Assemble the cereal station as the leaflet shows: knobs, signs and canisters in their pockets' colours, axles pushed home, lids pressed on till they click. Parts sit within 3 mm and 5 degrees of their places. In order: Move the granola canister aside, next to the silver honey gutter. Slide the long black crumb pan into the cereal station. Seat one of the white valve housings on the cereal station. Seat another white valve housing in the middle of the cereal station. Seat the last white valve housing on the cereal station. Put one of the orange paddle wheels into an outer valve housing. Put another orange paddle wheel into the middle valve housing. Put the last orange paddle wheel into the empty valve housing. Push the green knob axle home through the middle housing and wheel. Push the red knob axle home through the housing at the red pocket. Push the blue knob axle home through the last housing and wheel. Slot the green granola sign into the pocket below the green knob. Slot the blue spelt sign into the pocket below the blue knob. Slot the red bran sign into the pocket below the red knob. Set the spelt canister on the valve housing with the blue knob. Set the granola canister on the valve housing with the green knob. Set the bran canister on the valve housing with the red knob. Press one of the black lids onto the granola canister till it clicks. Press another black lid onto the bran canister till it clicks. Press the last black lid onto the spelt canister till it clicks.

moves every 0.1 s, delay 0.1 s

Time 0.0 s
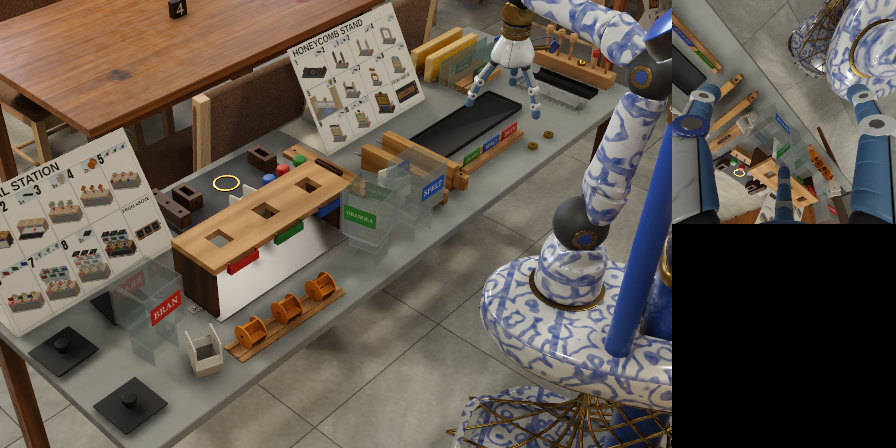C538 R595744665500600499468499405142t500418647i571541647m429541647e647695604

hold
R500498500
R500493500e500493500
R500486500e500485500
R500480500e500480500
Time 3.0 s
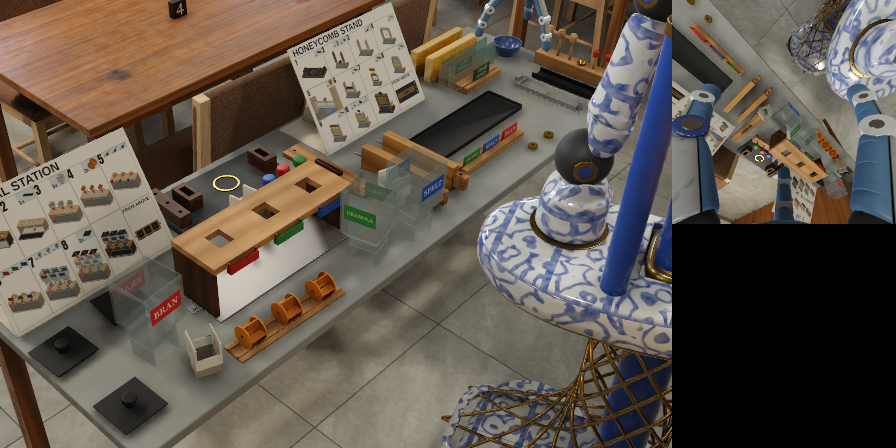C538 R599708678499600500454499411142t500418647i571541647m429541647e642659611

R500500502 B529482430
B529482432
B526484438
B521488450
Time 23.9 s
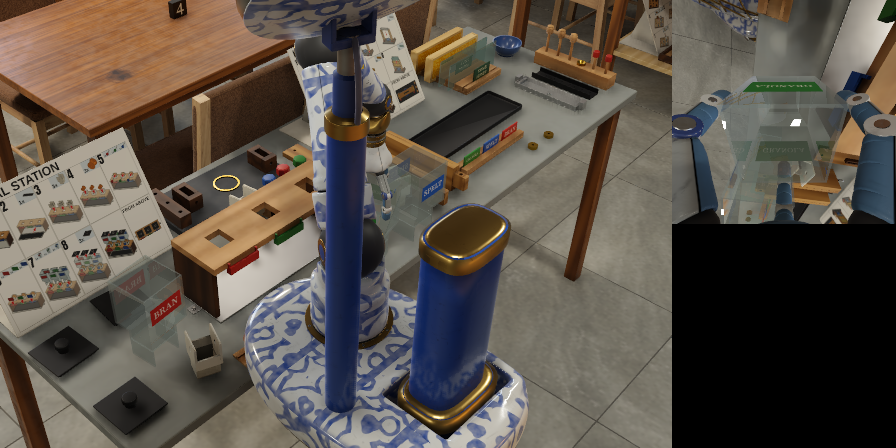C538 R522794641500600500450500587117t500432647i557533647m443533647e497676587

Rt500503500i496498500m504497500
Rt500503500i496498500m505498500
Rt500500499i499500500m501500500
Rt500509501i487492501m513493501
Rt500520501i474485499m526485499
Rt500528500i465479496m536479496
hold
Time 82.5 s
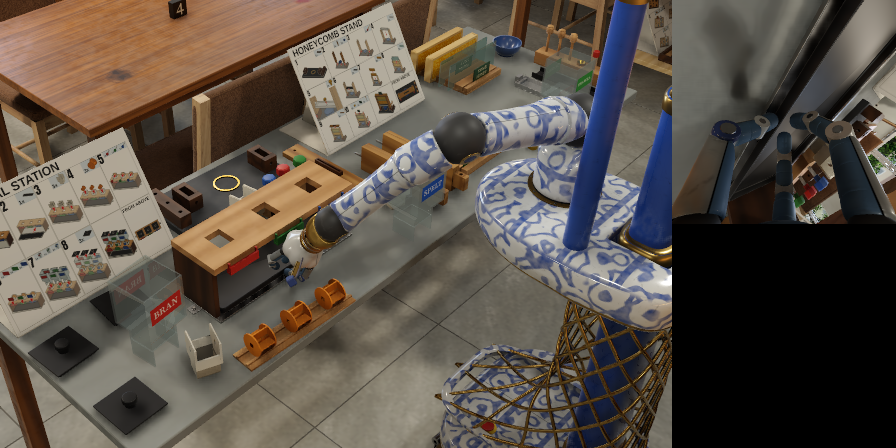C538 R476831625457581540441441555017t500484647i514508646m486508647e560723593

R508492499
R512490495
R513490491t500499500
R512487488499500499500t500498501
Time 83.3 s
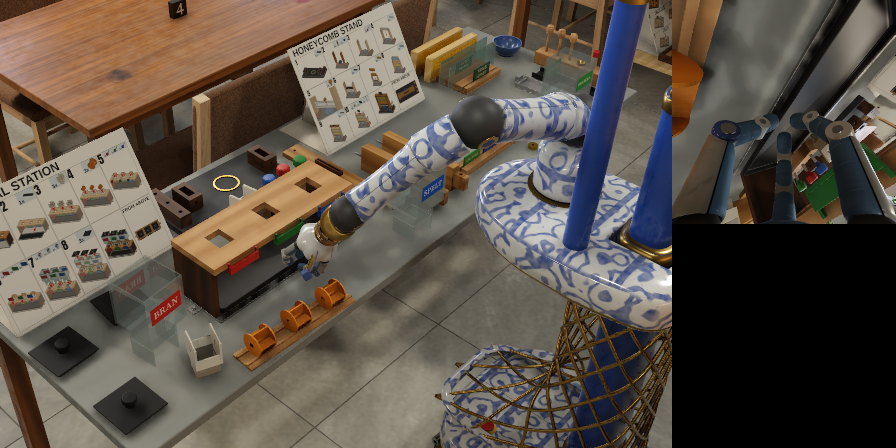C538 R485821619459583538439444556016t500484646i514508646m486508647e567710590

R508491492506489494500
R508493492508486493500
R507494493508486493500
R506494494508486493500
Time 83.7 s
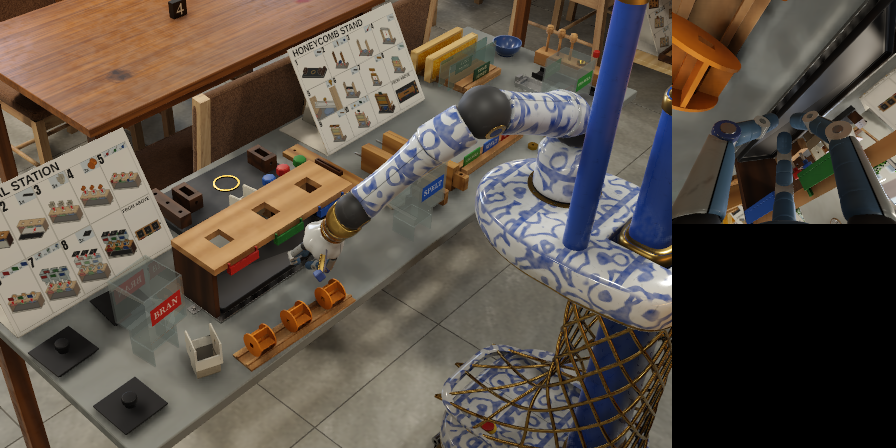C538 R488818615460583538425446539016t500484646i514508646m486508647e570707589

R506495494509486494500
R506495494509485494500
R506495494509485494500
R506495494508486493500
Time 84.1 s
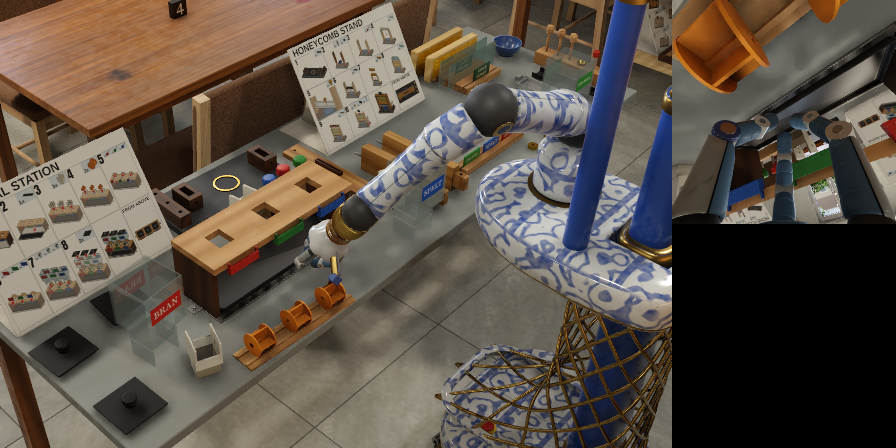C538 R491816613458582540415450514016t500484646i514508646m486508647e573705588

R506495494508486493500
R506495494509486494500
R506494494509486494500
R506494494508486494500
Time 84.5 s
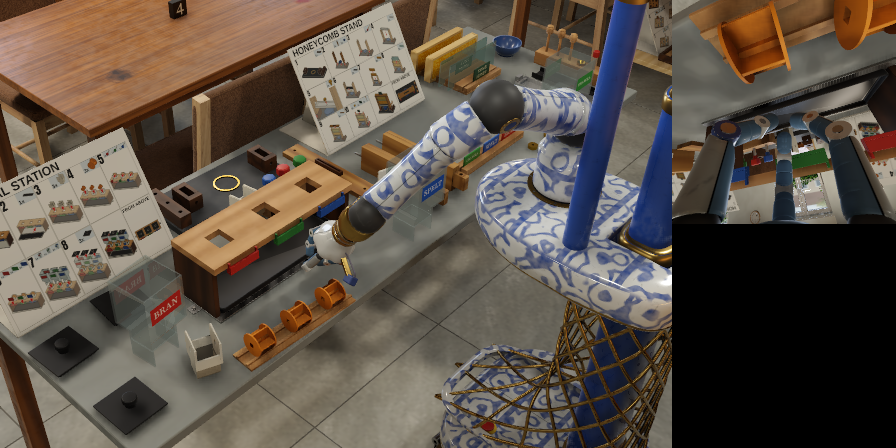C538 R493814610457580542410458489016t500484646i514508646m486508647e575702587

R507494494508486494500
R508494493508486494500
R507493493508487494500
R504495495
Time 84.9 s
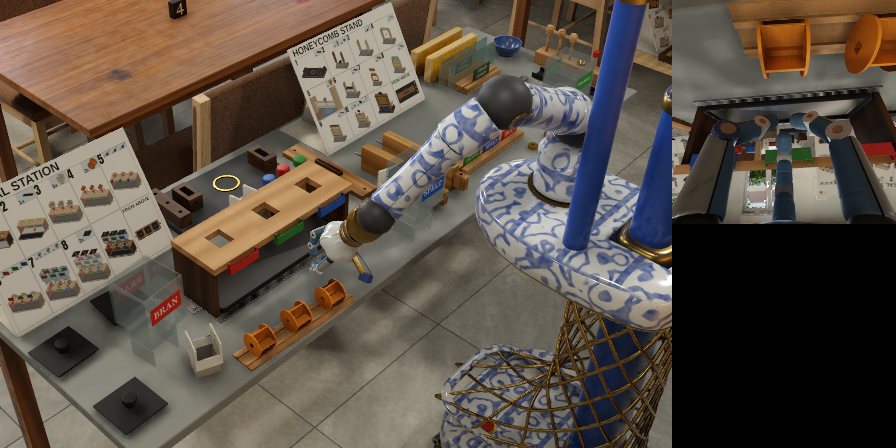C538 R496811608456579542411468466016t500484646i514508646m486508647e578699586

R502499498502498499500
hold
hold
R501493497501490495500
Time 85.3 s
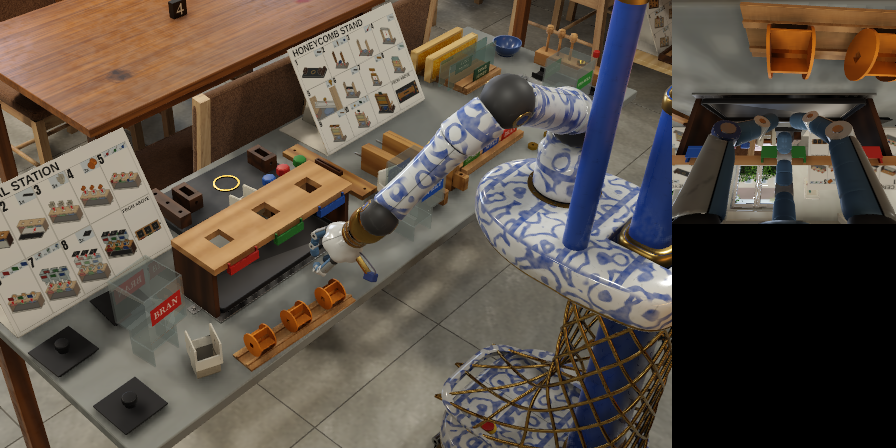C538 R497811607455579543412469464016t500484646i514508646m486508647e578699586

R502488492503479489500
R498489491503472484500
R492493492503468481500
R488495493501466479500
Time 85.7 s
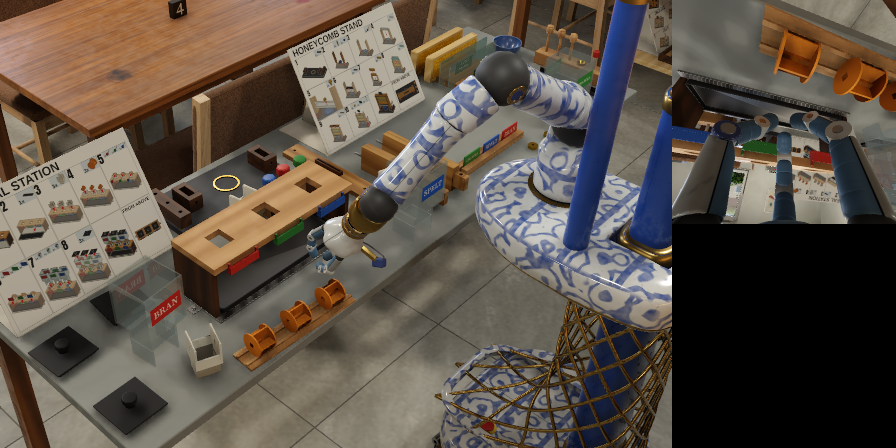C538 R496807603459586530427489432016t500484646i514508646m486508647e574691599

R489494493499466477500
R491492493496467475500
R492490492493468474500
R493490491491471476500
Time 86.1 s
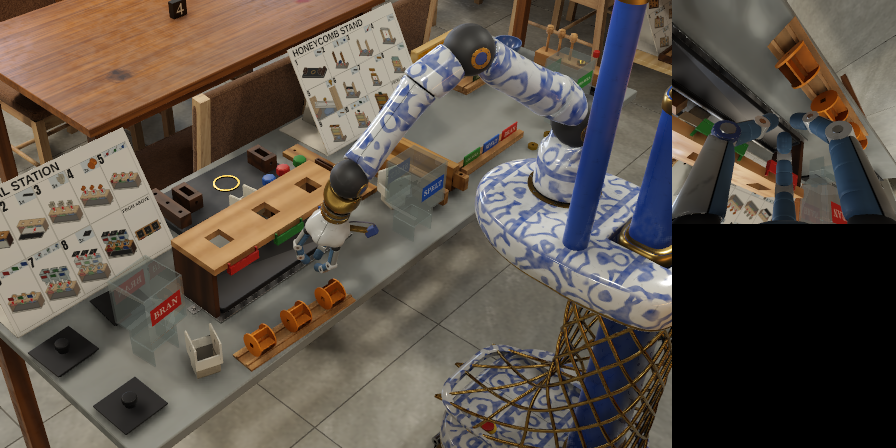C538 R493804599482598512467505406016t500484646i514508646m486508647e561693623

R495491491490475479500
R498495494493485487500
R500499498496495494500
hold
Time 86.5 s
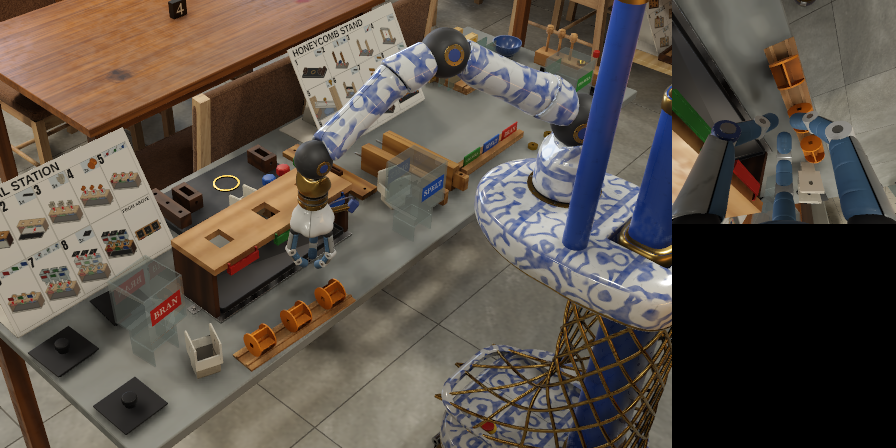C538 R492802596500600500491500400016t500484646i514508646m486508647e555700632

hold
hold
hold
B500502500
B501508501
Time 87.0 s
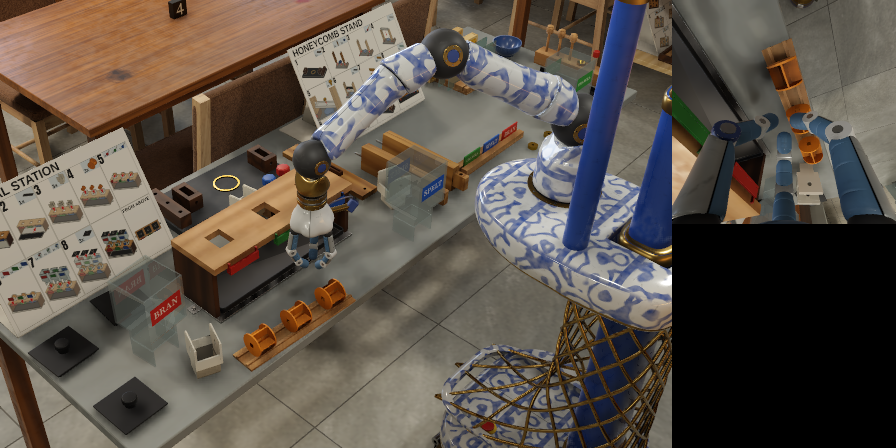C538 R493802596501600500491500400016t500484646i514508646m486508647e555701632

B503516501
B504524501
B505532502
B506539502
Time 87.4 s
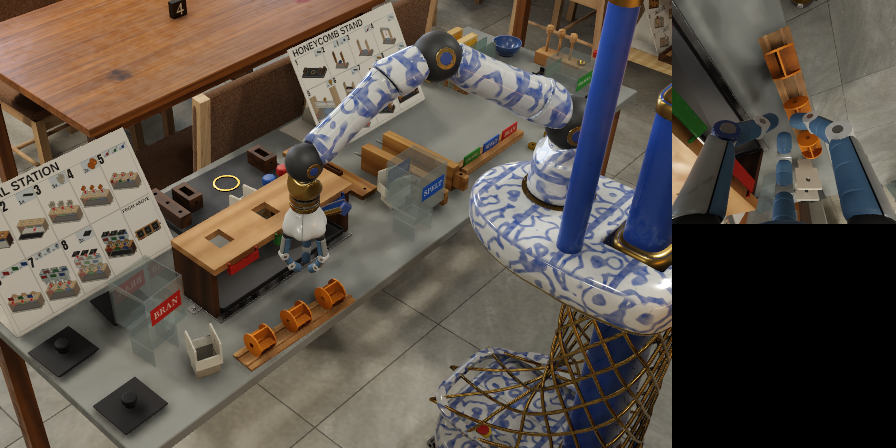C538 R486802590501600500491500400016t500484646i514508646m486508647e547701625

B507543502
B508547503
B509549503
B508550503
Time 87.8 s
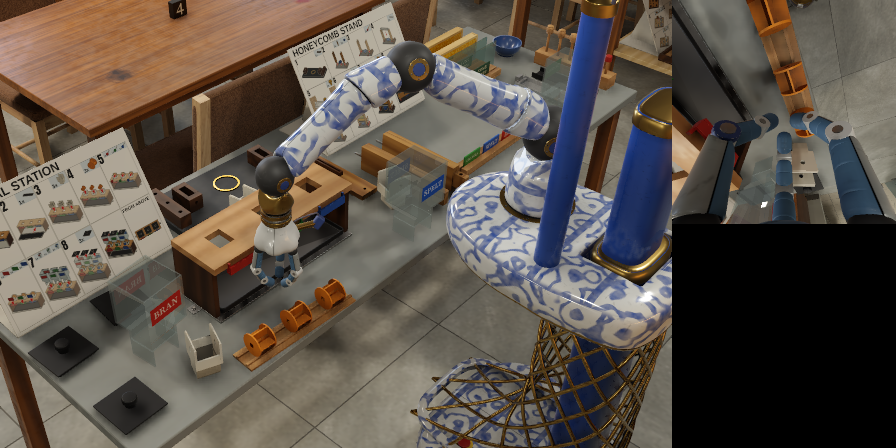C538 R472802578501600500492500400016t500484646i514508646m486508647e531701613

B508548502
B507545502
B507541502
B506535502
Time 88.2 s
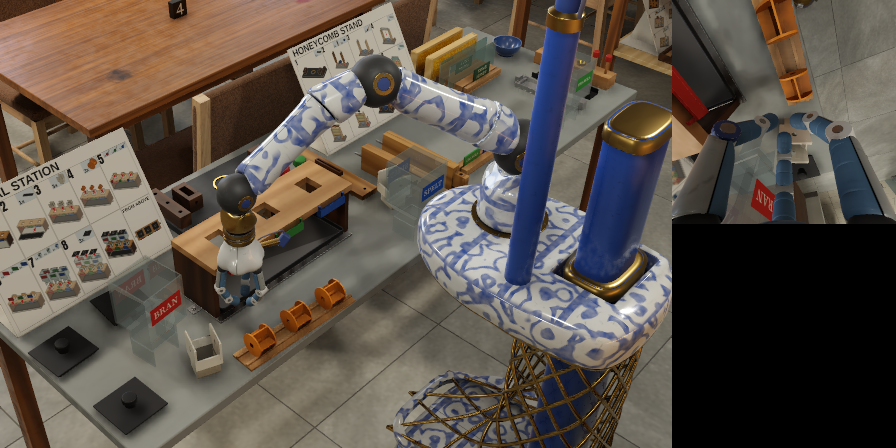C538 R456802564501600500492500400016t500484646i514508646m486508647e516701600

B505528502
B503520501
B501511501
hold
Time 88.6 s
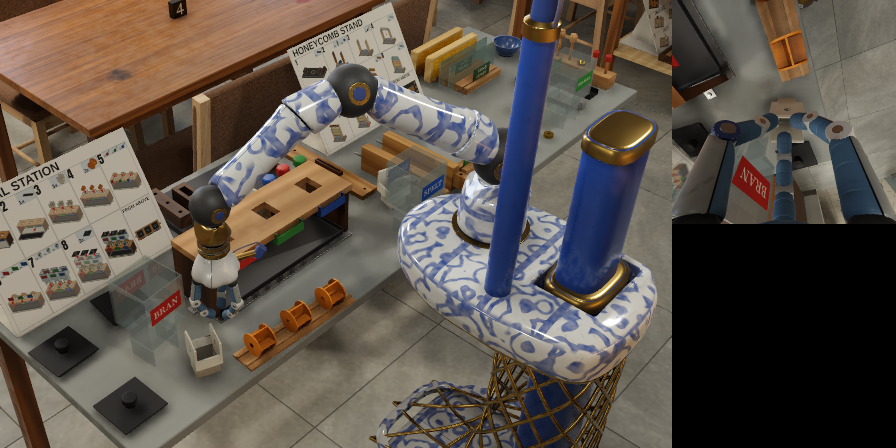C538 R447802557501600500493500400016t500484646i514508646m486508647e509701594

hold
hold
hold
hold
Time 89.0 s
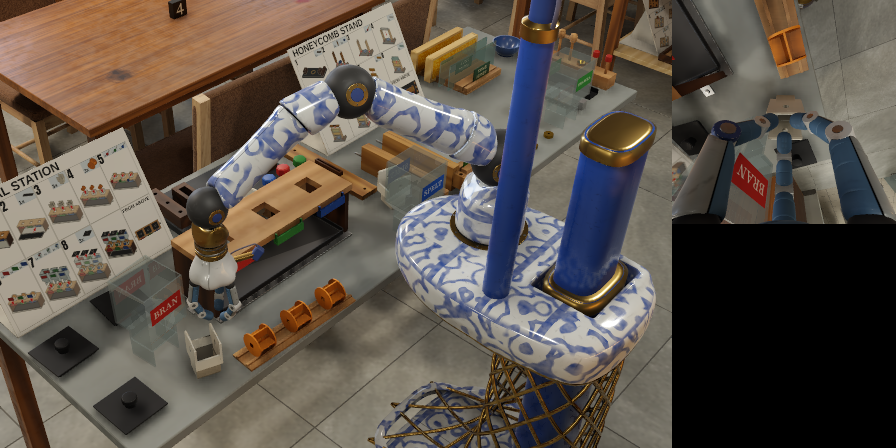C538 R447802557501600500493500400016t500484646i514508646m486508647e509701594

hold
R499498501t500494500i505503500m495503500
R499498503t500492500i507504500m493504500
R499503502
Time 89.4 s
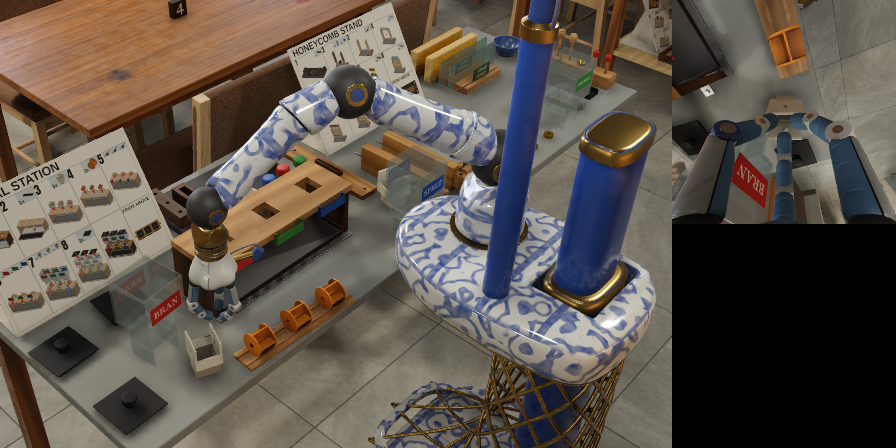C538 R447802557501600500493500400021t500481646i516509646m485509647e509701595

R500509501m496502500
R500508500
hold
hold
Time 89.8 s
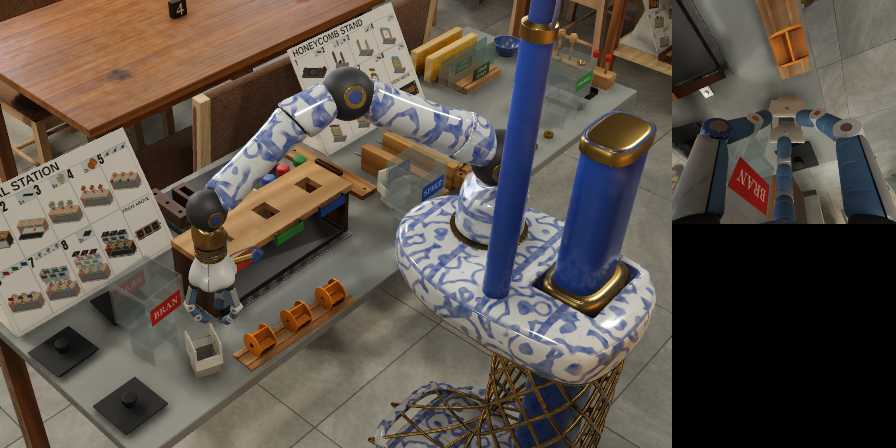C538 R447804557501600500493500400032t500476646i521512647m480512647e508702595

hold
R500508498500501500500
R500517497500502500500
R499523496
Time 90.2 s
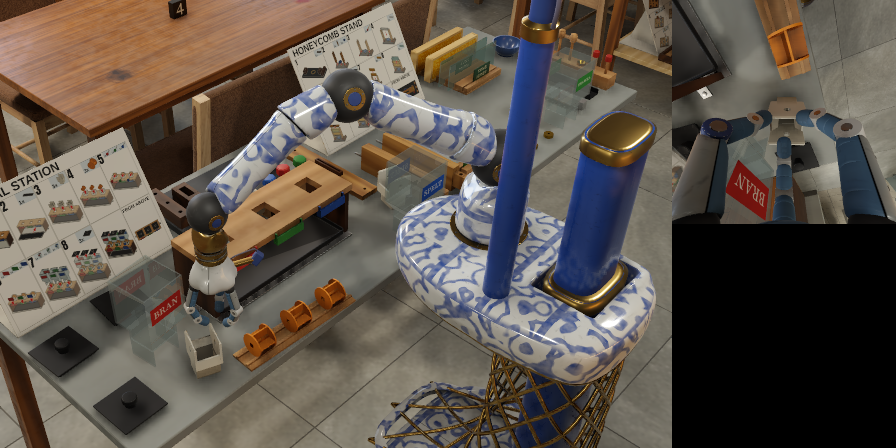C538 R447808557501600500492500400032t500476646i521512647m479512647e507704594

R499524497500501500500
R500521499
R500517500
R500508500
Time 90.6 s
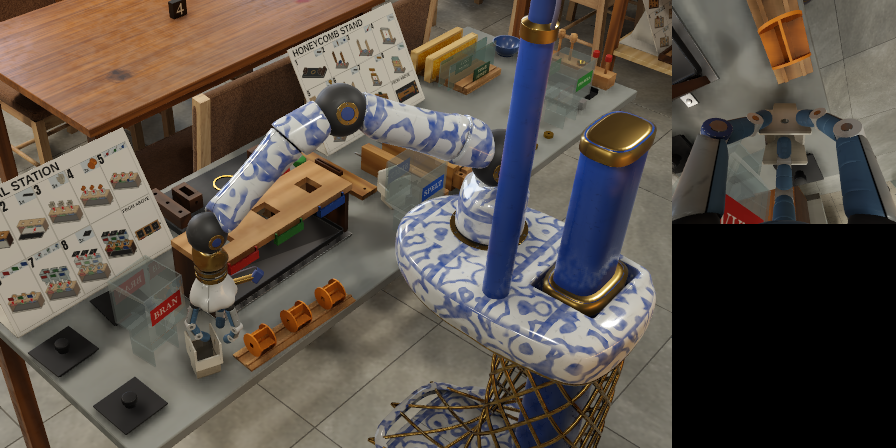C538 R447817556501600500491500400032t500476646i521512647m479512647e505710592

hold
hold
R500500500t500502500i498499500m502499500
Rt500505500i496498500m504497500
hold
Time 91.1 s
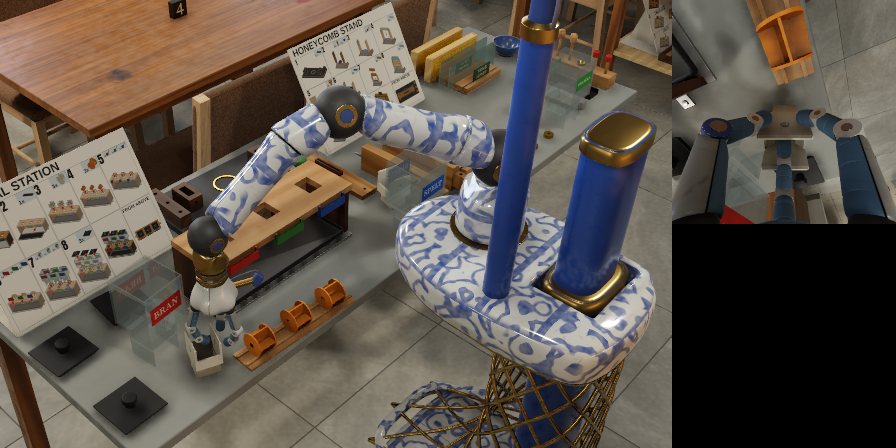C538 R447818556501600500491500400030t500477646i520512647m480512647e505710592

Rt500505500i496497500m504497500
Rt500505500i496497500m504498500
Rt500505500i496497500m504498500
Rt500505500i495498500m505498500
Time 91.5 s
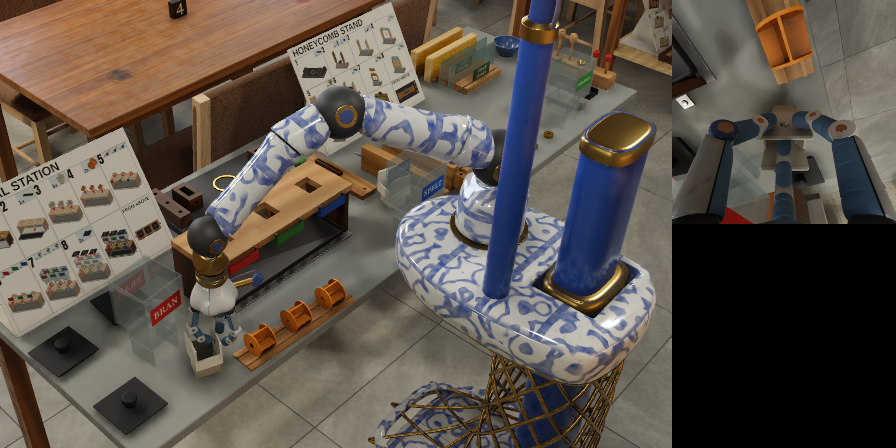C538 R447818556501600500491500400019t500484646i516509647m485509647e505710592

Rt500505500i495498500m505498500
Rt500505500i495498500m505497500
Rt500505500i495497500m505497500
Rt500505500i495497500m500499500
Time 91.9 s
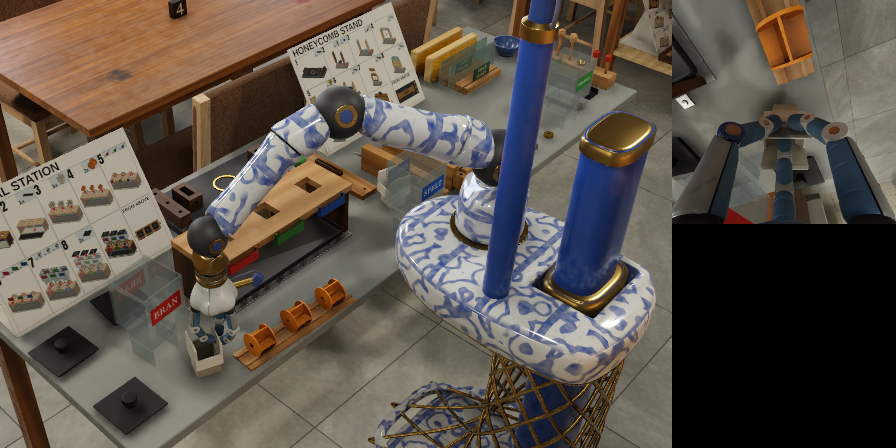C538 R447817556501600500491500400009t500489647i511506647m489507647e505710592

Rt500506500i499499500m500500499
Rt500503499i498499499m504498498
Rt500509494i488493492m515491491
Rt500516489i478487484m526485483
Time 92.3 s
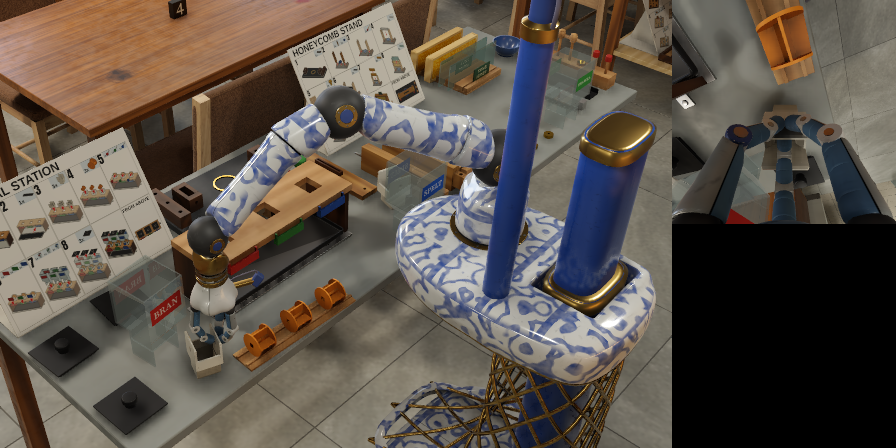C538 R447817556501600500491500400005t500492647i508505647m488507648e505710592

Rt500522484i472485477m531481475
Rt500521486i474486478m530482477
Rm529482477
hold
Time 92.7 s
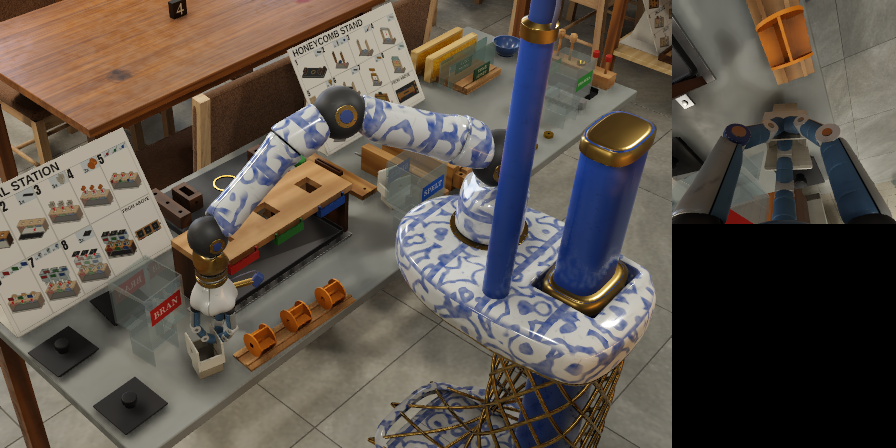C538 R447818556501600500491500400000t500494645i506502645m491507647e505710592

hold
R501489500
R501476500
R502463502
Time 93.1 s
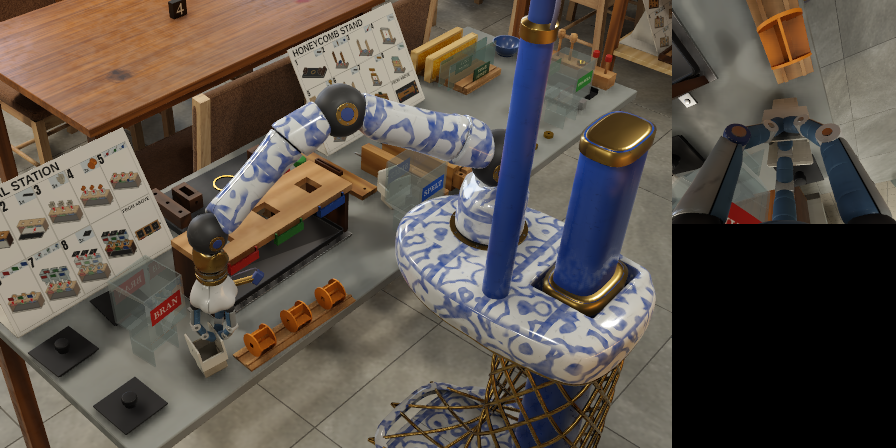C538 R447813556501600500491500400000t500494645i506502645m491507647e506707593

R503453505500502500500
R506445511500507500500
R510443517500514500500
R515445527500524500500
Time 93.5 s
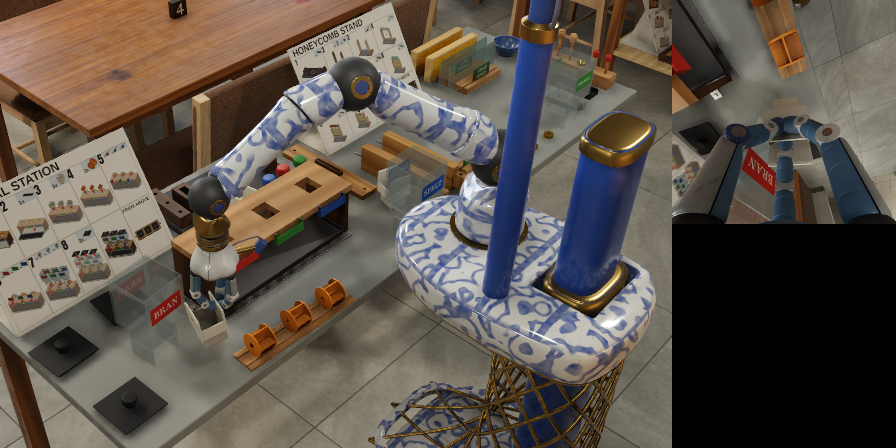C538 R449791560500600500481500402000t500494645i506502645m491507647e513693597

R517451535500532499500
R514460542500537500500
R510469548501540501500
R504480553502540502500
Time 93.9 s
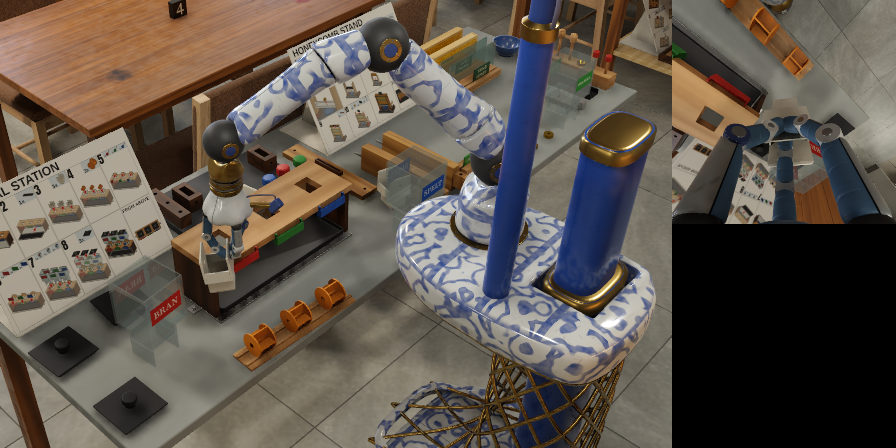C538 R454774577498600501435499424000t500494645i506502645m491507647e526678603

R498489555502538503500
R493498553502533503500
R491503548501528503500
R491507539500521502500
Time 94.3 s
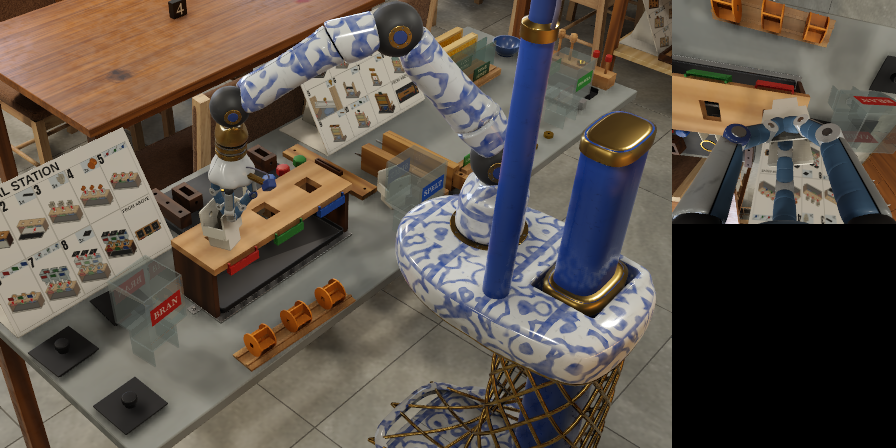C538 R452772599496600504407497464000t500494645i506502645m491507647e529676607

R492508530500514501500
R495511518501507501500
R498513508
R500508502
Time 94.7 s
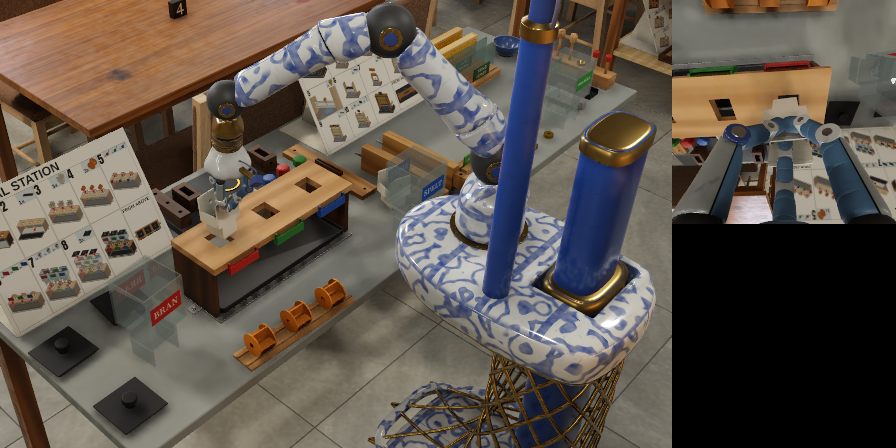C538 R449777608495600505403496477000t500494645i506502645m491507647e526679610

R500502501
hold
hold
R499499495503503503500
R498499492505506506500
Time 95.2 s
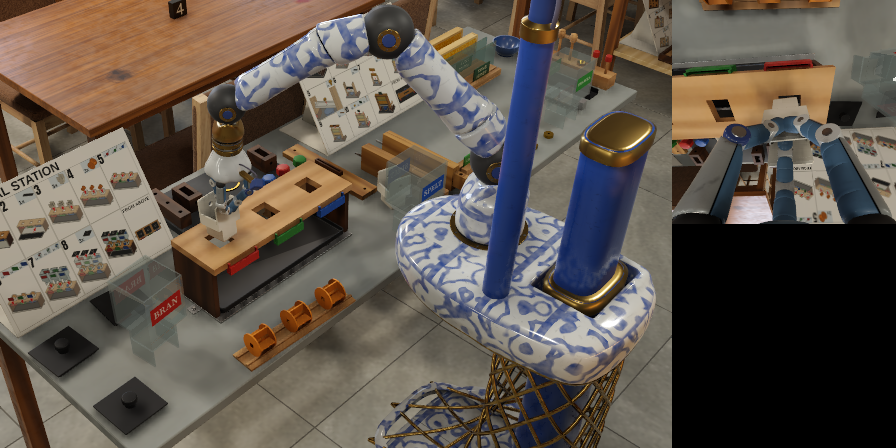C538 R449778608494600505403496477000t500494645i506502645m491507647e526679609

R498499493504505505500
hold
hold
hold
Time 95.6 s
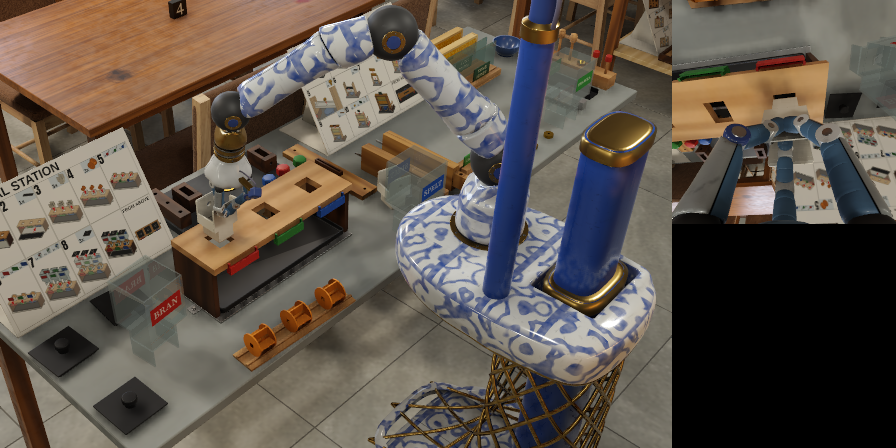C538 R448778606490599510402492483000t500494645i506502645m491507647e527677606

hold
R501502500501500500500
R501504500502501500500
R500505500
R500505500
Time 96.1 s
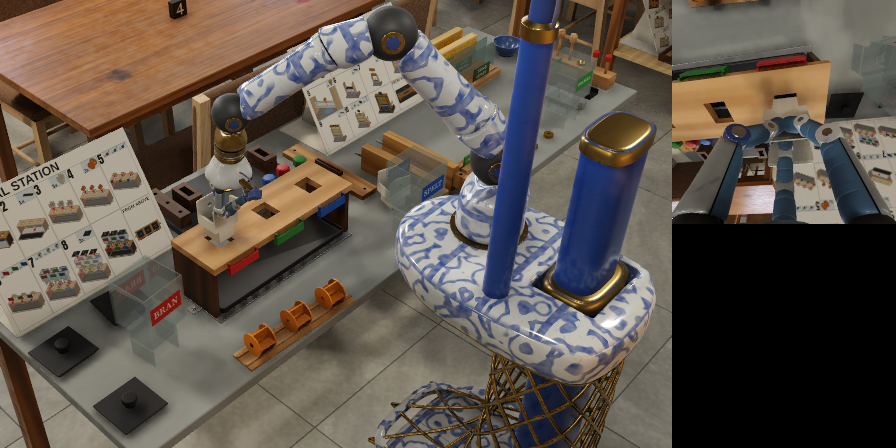C538 R448779606490599512402492483000t500494645i506502645m491507647e526678605

R500505500
R500505500
R500505500
R500505500
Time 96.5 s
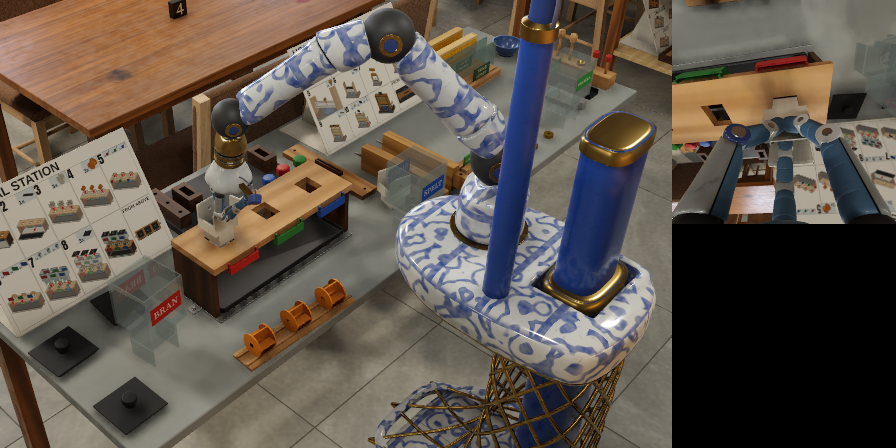C538 R448781606490599512402492483000t500494645i506502645m491507647e525679605

R500505500
R500505500
R501505500
R501505500
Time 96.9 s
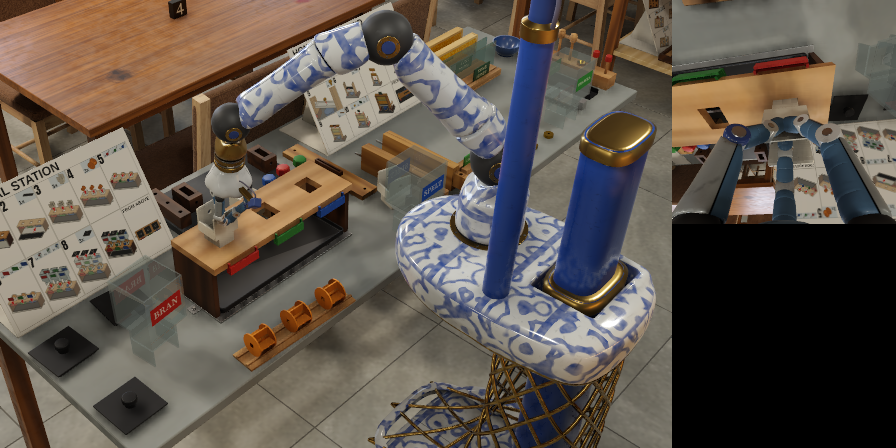C538 R448784606490599512402492483000t500494645i506502645m491507647e525680605

R501505500
R500505500
R500505500
R500505500
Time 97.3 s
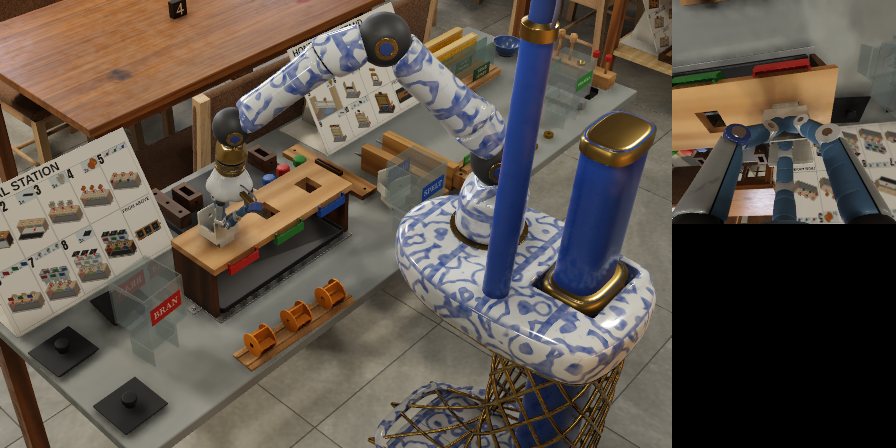C538 R448786606490599512402492483000t500494645i506502645m491507647e524681605

R500505500
R500505500
R500505500
R500505501
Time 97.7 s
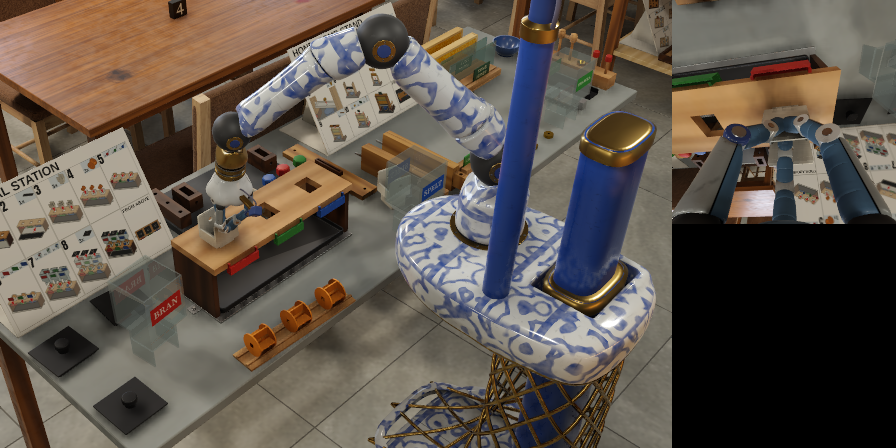C538 R448788606490599512402492483000t500494645i506502645m491507647e523681605

hold
hold
hold
Rt500516490i480490485m522485483
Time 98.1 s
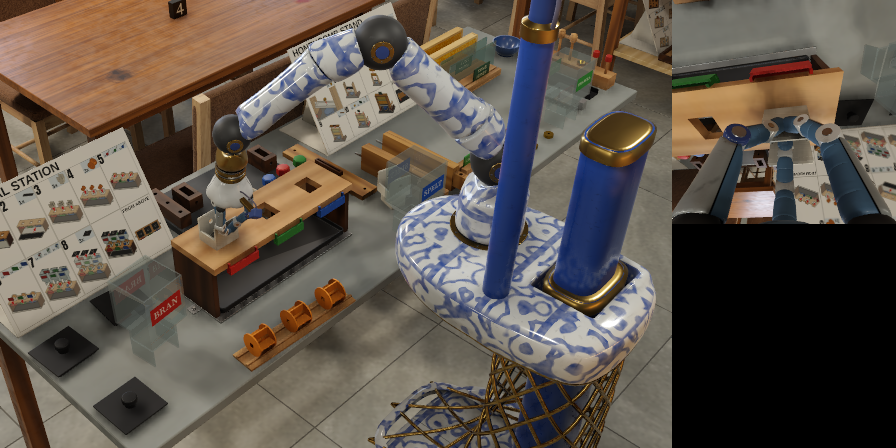C538 R448789606490599512402492483002t500493646i507502645m490507647e522682605

Rt500505497i493496496m508495496
Rt500499500i501500500m499500500
R500501500t500499500i501501500m499501500
R500501500t500499500i501501500m499501500
Rt500498499i501501499m499501499
Rt500494500i504503500m496502499
Rt500488501i510507501m490504499
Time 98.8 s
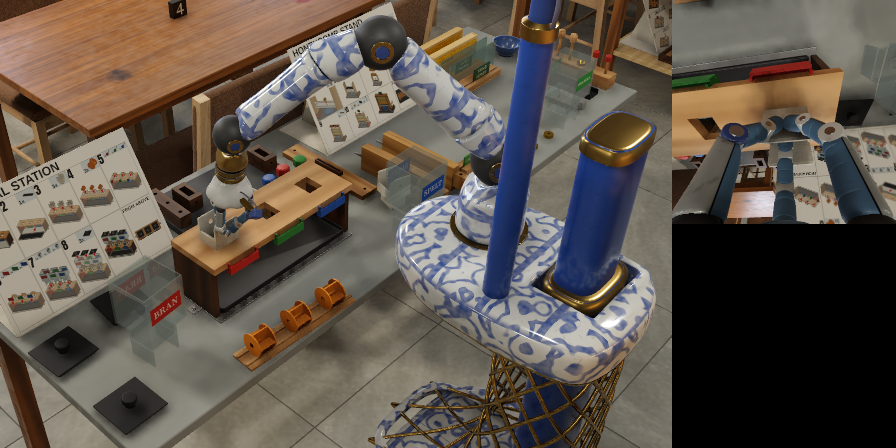C538 R448790606490599512402492483006t500490646i509503645m488509647e522682605

Rt500488501i512509502
Ri509507501m494502500
Rt500496500
hold
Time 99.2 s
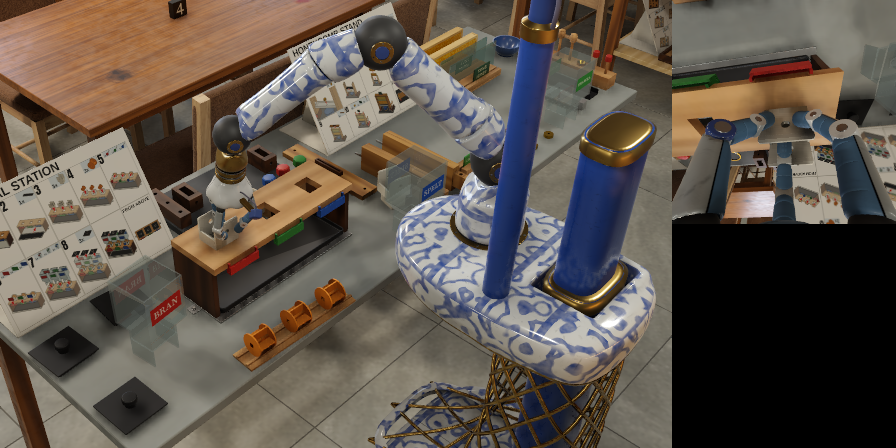C538 R448790606490599512402492483029t500478647i520511646m480512647e522682605

Rt500499500
hold
hold
R501489500t500499500
R501479501500499500500
